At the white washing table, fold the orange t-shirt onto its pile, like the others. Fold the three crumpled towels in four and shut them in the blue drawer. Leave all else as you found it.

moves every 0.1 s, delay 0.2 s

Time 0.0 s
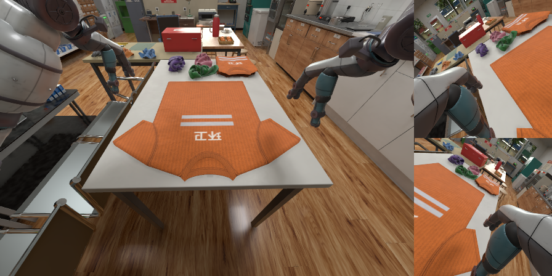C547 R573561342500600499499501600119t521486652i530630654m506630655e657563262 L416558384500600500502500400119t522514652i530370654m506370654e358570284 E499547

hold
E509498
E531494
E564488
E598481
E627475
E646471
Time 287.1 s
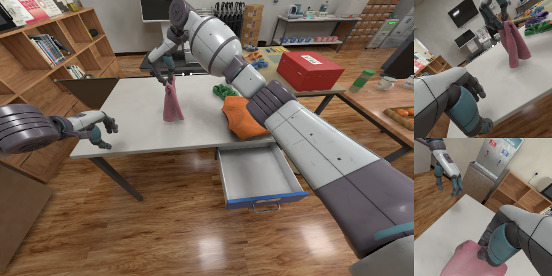C549 R450577406500600500401500490002t517540653i526562654m506563654e547562337 L402601341498599517510517402053t522479653i530406655m506406654e329544219 E494549

hold
hold
hold
hold
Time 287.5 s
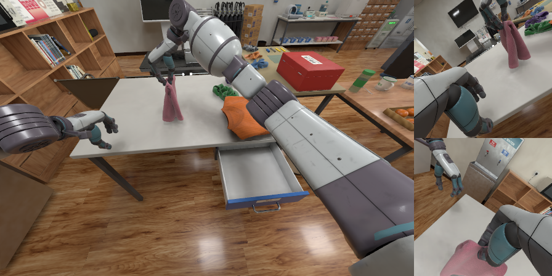C549 R450577406500600500401500490002t517540653i526562654m506563654e547562337 L402601341498599517510517402053t522479653i530406655m506406654e329544219 E494549

hold
hold
R500500499
R501499496
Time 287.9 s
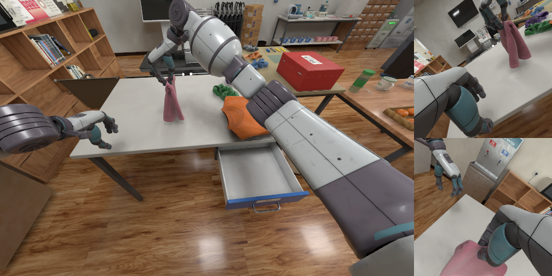C549 R450577406500600500401500490002t517540653i526562654m506563654e547562337 L402601341498599517510517402053t522479653i530406655m506406654e329544219 E494549

R502499491
R504499484e515507499
R506499479
R507498474
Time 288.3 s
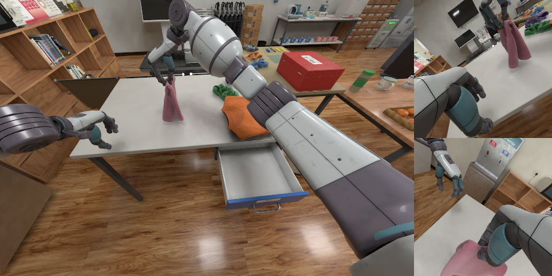C549 R450577404500600500401500490002t517540653i526562654m506563654e548563337 L402601341498599517510517402053t522479653i530406655m506406654e329544219 E494549

R508499472
R508500470
R510499470
R510499470
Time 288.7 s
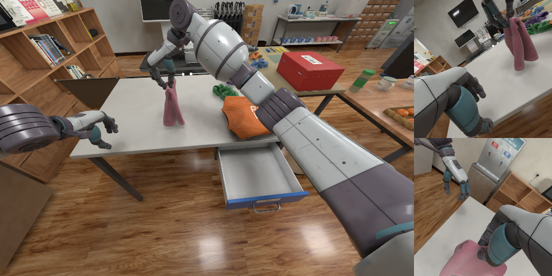C549 R453577394500600501401500490002t517540653i526562654m506563654e556568336 L402601341498599517510517402053t522479653i530406655m506406654e329544219 E494549

R511499471
R510499471
R511500472
R511500472e519508495
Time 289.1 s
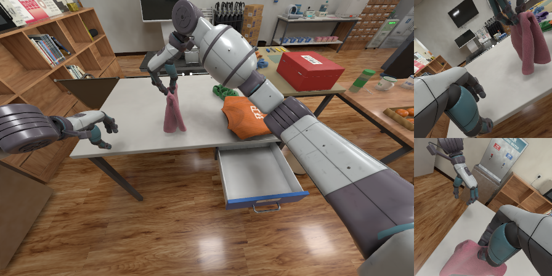C549 R457576382500600501401500490002t517540653i526562654m506563654e564573333 L402601341498598517510517402053t522479653i530406655m506406654e329544219 E494549

R512500472
R511499472
R511499473
R512500473
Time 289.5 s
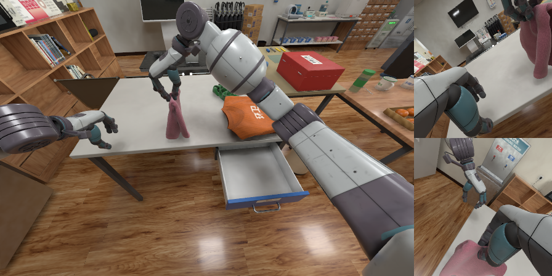C549 R461576370500600501401500490002t517540653i526562654m506563654e572577331 L402601341498599517510517402053t522479653i530406655m506406654e329544219 E494549

R513501473
R513501473
R513501472499500501500
R514503471
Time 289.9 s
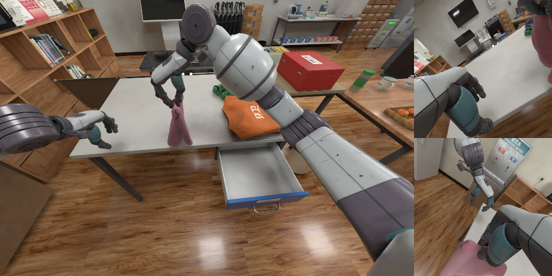C549 R466576359500600501401500490002t517540653i526562654m506563654e578581328 L402601341498599517510517402053t522479653i530406655m506406654e329544219 E494549

R515504470499500501500
R516507469499500501500
R517507469
R517509470499500501500
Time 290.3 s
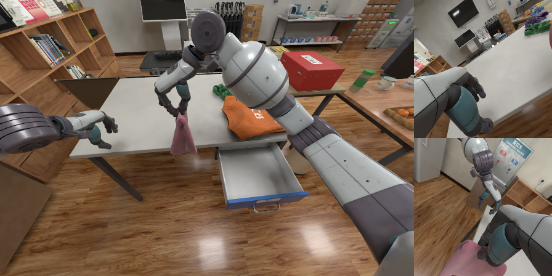C549 R472577347499600500401499490002t517540653i526562654m506563654e586585324 L402601341498599517510517402053t522479653i530406655m506406654e329544219 E494549

R517510473
R517512476499500501500
R518512480499500501500m501489495
R518512485499500501500
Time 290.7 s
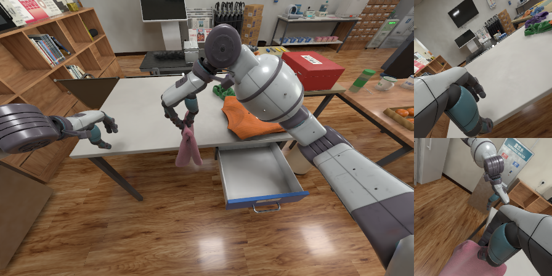C549 R479580335497600500401497490002t517540653i526562654m506563655e595590319 L402601341498598517510517402053t522479653i530406655m506406654e329544219 E494549

R518512489499500502500
R518513494500500502500
R518516496500500503500
R518518498499500503500
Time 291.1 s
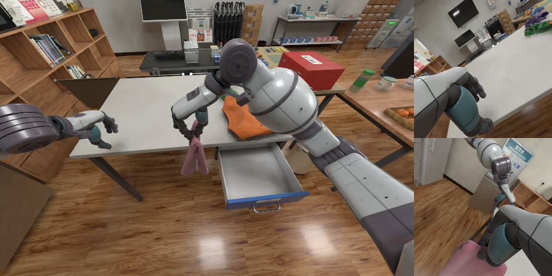C549 R486585329495600500401495490002t517540653i526562654m506563655e604595312 L402601341498598517510517402053t522479653i530406655m506406654e329544219 E494549

R519520499499500503500
R519522499499500503500
R520524500499500503500
R520526500499500503500
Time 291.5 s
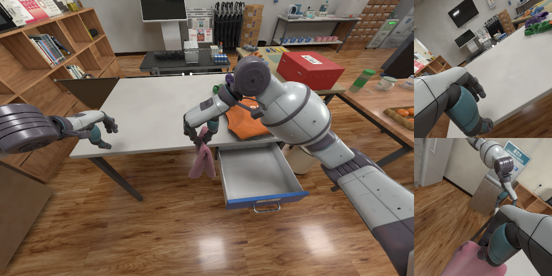C549 R493592327490600499401490490002t517540653i526562654m506563655e613599302 L402601341498598517510517402053t522479653i530406655m506406654e329544219 E494549

R520527500500500503500
R519526501500500503500
R517523501500500502500
R513518501500500502500
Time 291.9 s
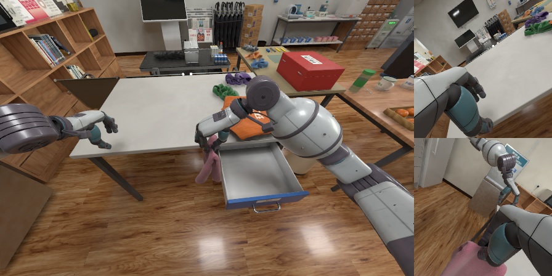C549 R501603327486599498401486490002t517540653i526562654m506563655e623603291 L402601341498598517510517402053t522479653i530406655m506406654e329544219 E494549

R509513501
R505507500
hold
R500500500
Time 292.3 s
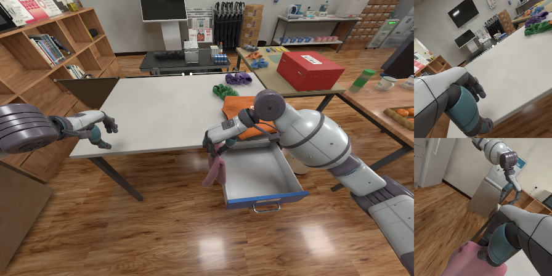C549 R506610328483599498402483490002t517540653i526562654m506563655e629605282 L402601341498598517510517402053t522479653i530406655m506406654e329544219 E494549

hold
hold
hold
hold
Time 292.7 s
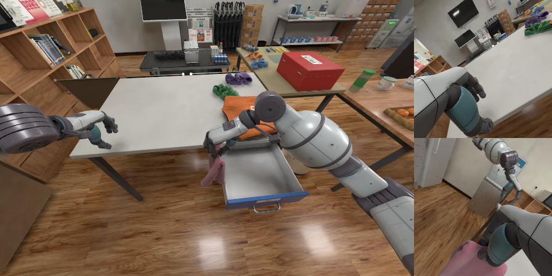C549 R507611328483599499402483490002t517540653i526562654m506563655e629605282 L402601341498599517510517402053t522479653i530406655m506406654e329544219 E494549

R502501500500500501500
R505504500
R509507501500500501500
R512509501500500502500
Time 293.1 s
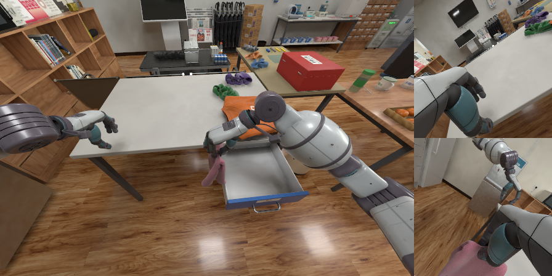C549 R507611328483598499402483490002t517540653i526562654m506563655e630605281 L402601341498599517510517402053t522479653i530406655m506406654e329544219 E494549

R514512502499500503500
R516514502
R517514502500500502500
R517514502500500503500
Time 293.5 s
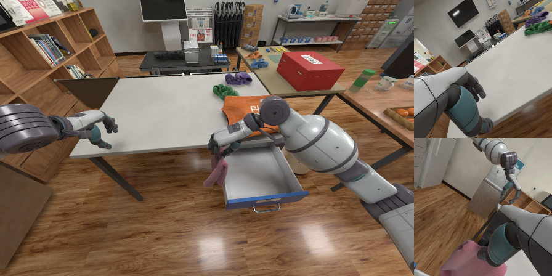C549 R511615328480598498402480491002t517540653i526562654m506564655e634605276 L402601341498598517510517402053t522479653i530406655m506406654e329544219 E494549

R517514502
R517514502499500502500
R517513502500500502500
R517514502500500503500
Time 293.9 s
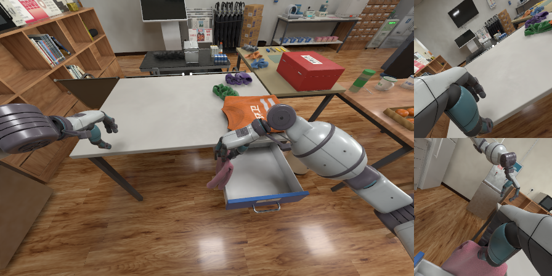C549 R518621329477597498403477490002t517540653i526562654m506564655e639605269 L402601341498598517510517402053t522479653i530406655m506406654e329544219 E494549

R517514501
R517514502499500502500
R517514502499500502500
R517515502500500503500
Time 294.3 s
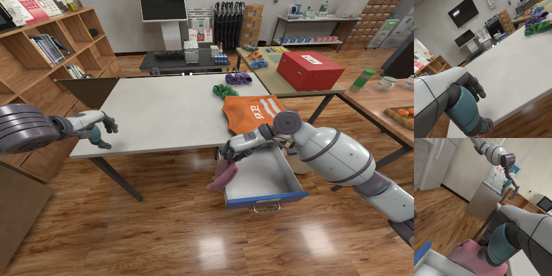C549 R525626329473596498404473490002t517540653i526562654m506564655e643604262 L402601341498598517510517402053t522479653i530406655m506406654e329544219 E494549

R517514501500500503500
R518514501e508495488
R517513502500500501500e507495490
R517514502500500501500e506496490
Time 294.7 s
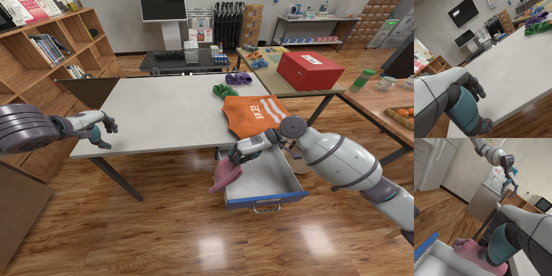C549 R532632330470595497405469490002t517540653i526562654m506564655e646604256 L402601341498599517510517402053t522479653i530406655m506406654e329544219 E494549

R517515502e505498490
R517514502499500501500e505498490
R517513502499500502500
R517513501
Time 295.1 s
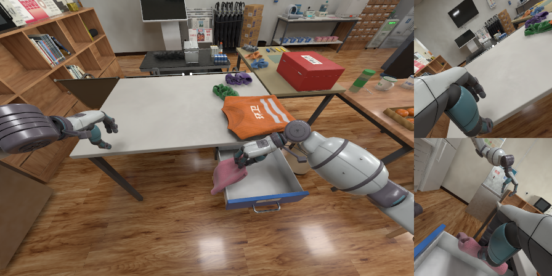C549 R539638331468595497406468490002t517540653i526562654m506564655e648602252 L402601341498598517510517402053t522479653i530406655m506406654e329544219 E494549

R517514502500500501500
R516514501
R515512502500500501500
R514510501
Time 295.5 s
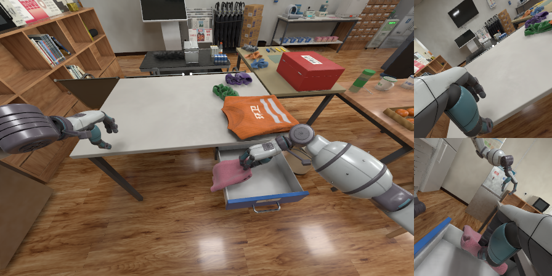C549 R545643332466594496407465491002t517541653i526562654m506564655e650602248 L402601341498598517510517402053t522479653i530406655m506406654e329544219 E494549

R511508501
R507506501500500500500
hold
R501501500
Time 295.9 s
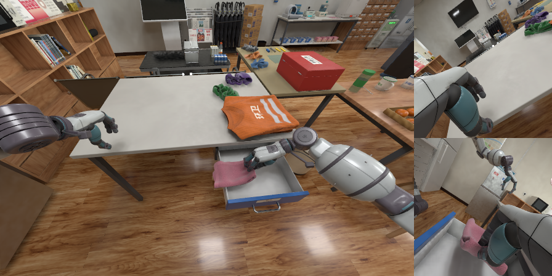C549 R551647332465593496407464491002t517541653i526562654m506564655e650602246 L402601341498599517510517402053t522479653i530406655m506406654e329544219 E494549

hold
hold
hold
hold
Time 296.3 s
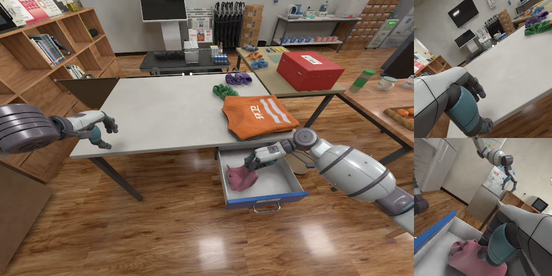C549 R552648332465593496407464491002t517541653i526562654m506564655e651602245 L402601341498599517510517402053t522479653i530406655m506406654e329544219 E494549

hold
hold
R500500500500500501500
hold
hold
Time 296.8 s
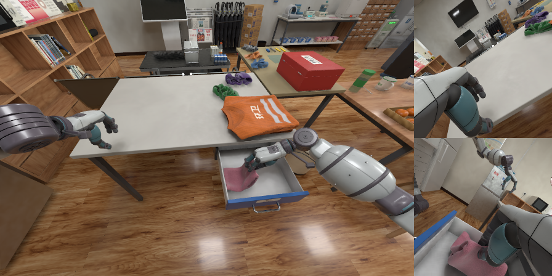C549 R552648332465593496407464491002t517541653i526562654m506564655e650602245 L402601341498599517510517402053t522479653i530406655m506406654e329544219 E494549

hold
R502501500
R504503500
R506505501
R508507501
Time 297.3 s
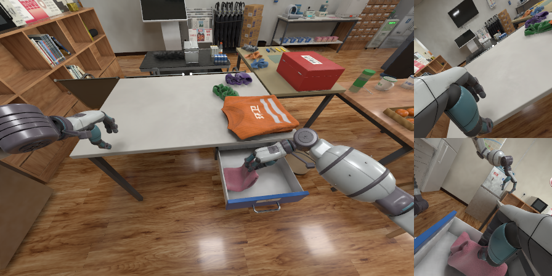C549 R552648332464593496407464491002t517541653i526562654m506564655e650602245 L402601341498599517510517402053t522479653i530406655m506406654e329544219 E494549

R510509501
R512510501
R512510501
R512511501
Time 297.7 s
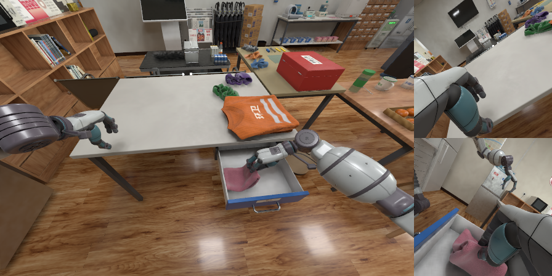C549 R555651333464593496407464491002t517541653i526562654m506564655e651602244 L402601341498599517510517402053t522479653i530406655m506406654e329544219 E494549

R512511501
R513511502
R512510502
R512511501
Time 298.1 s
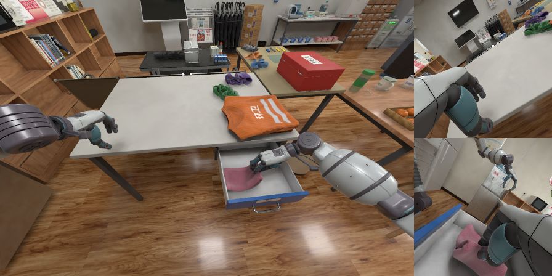C549 R560655333464593496407463491002t517541653i526562654m506564655e651602243 L402601341498599517510517402053t522479653i530406655m506406654e329544219 E494549

R512511501e502497499
R512511501
R513510502
R512511501
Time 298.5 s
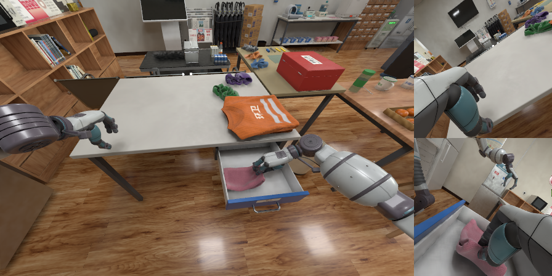C549 R565660334464593496407463491002t517541653i526562654m506564655e651602242 L402601341498599517510517402053t522479653i530406655m506406654e329544219 E494549

R512511501
R512511501
R511509501
R509508501
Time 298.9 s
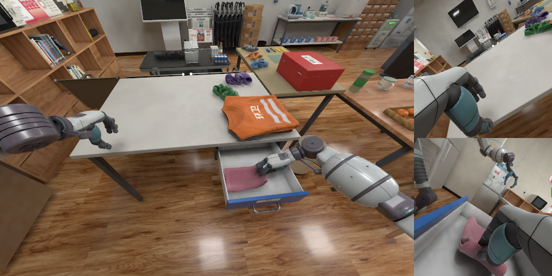C549 R570664334464593496407463491002t517541653i526562654m506564655e651603241 L402601341498599517510517402053t522479653i530406655m506406654e329544219 E494549

R507506501
R506504501
R503502500
R501501500
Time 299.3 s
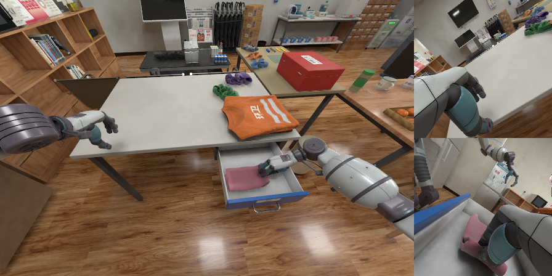C549 R574668335464593496407463491002t517541653i526562654m506564655e650603241 L402601341498599517510517402053t522479653i530406655m506406654e329544219 E494549

hold
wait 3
Rt507527491i503485493m501492495
R501500500t505510497i503502500m500506499
R501500500500500499500t504490500i503522501m500519500
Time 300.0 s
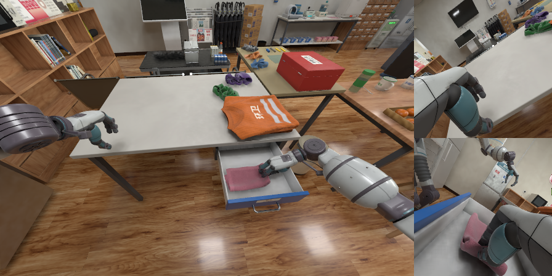C549 R575668335464593496407464491002t517541653i526562654m506564655e650603241 L402601341498599517510517402053t522479653i530406655m506406654e329544219 E494549

R501501500t503482500i501528500m500524499
R501501500t502479501i501527499m501521499
R501501500t501488500i500514499m500513499
Rt500497500i500504500m500505500
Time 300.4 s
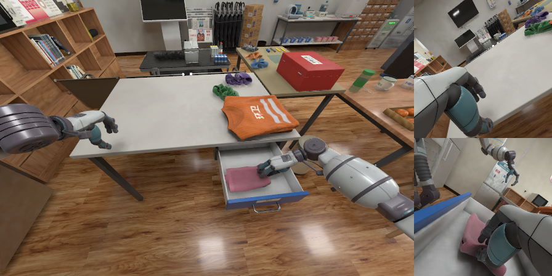C549 R575668335465593496407465491025t521535653i529579655m506580655e651603241 L402601341498599517510517402053t522479653i530406655m506406654e329544219 E494549

R501500500501500499500
hold
R502501500t500501500i500499500
hold
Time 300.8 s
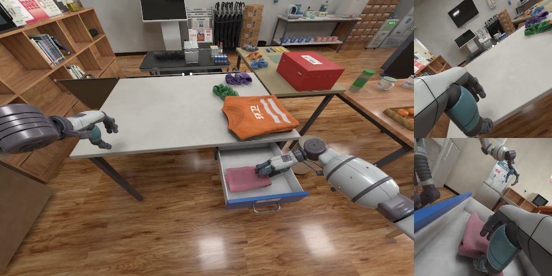C549 R575669335465594497407465491049t521523653i530593655m506592654e651603241 L402601341498599517510517402053t522479653i530406655m506406654e329544219 E494549

hold
R501500501
R501500500500500499500
hold
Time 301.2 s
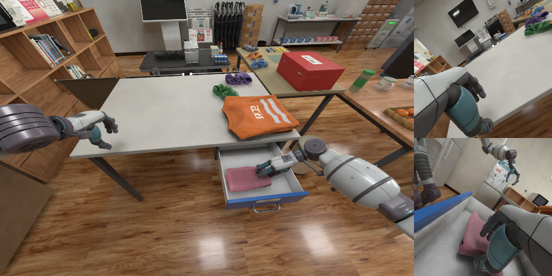C549 R576669335465594497407465490048t521524653i530592655m506592654e651603241 L402601341498599517510517402053t522479653i530406655m506406654e329544219 E494549

hold
hold
R502497501
R503493501500500499500
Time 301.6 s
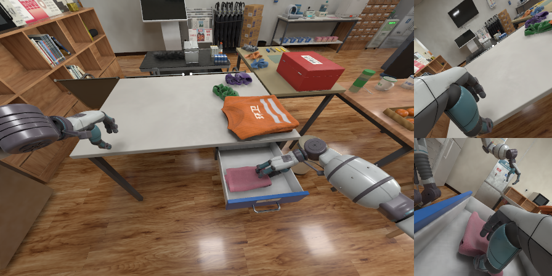C549 R576669335466594497406466490048t521524653i530592655m506592654e651602241 L402601341498599517510517402053t522479653i530406655m506406654e329544219 E494549

R505488501500500498500
R506485500500500498500
R507480501500500497500
R505478500500500497500
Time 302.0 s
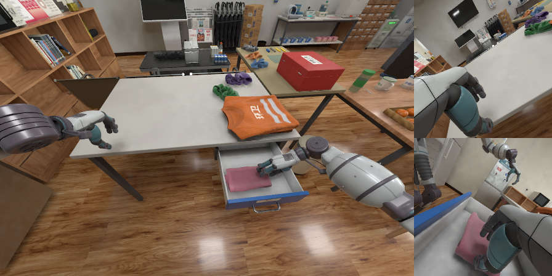C549 R578666335468595497406468490048t521524653i530592655m506592654e652601241 L402601341498599517510517402053t522479653i530406655m506406654e329544219 E494549

R502476500500500496500
R500476500500501495500e511480503
R499475501500501495500e511479504
R499475500500501495500
